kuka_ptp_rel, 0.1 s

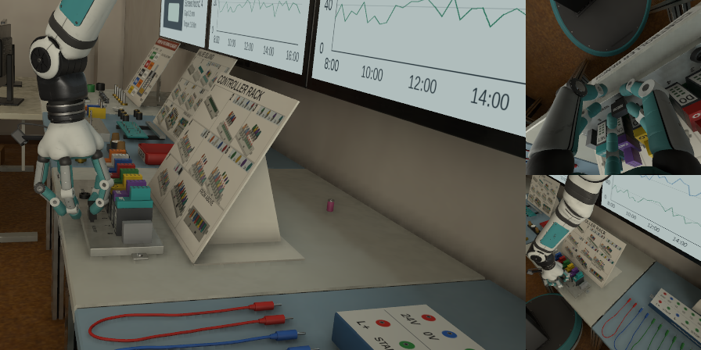R joints 54 89 129 -11 -43 -49, 178 -109 825, 15 1 -99, 99 4 15, 42, tips 0 -29 147, 27 -9 147, 18 23 146, -19 22 147, -27 -9 147. Torso joints 983. Base. Camera 124 -1185 1160, 32 92 -24, 95 -31 9

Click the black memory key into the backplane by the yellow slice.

GRIP(27.0)
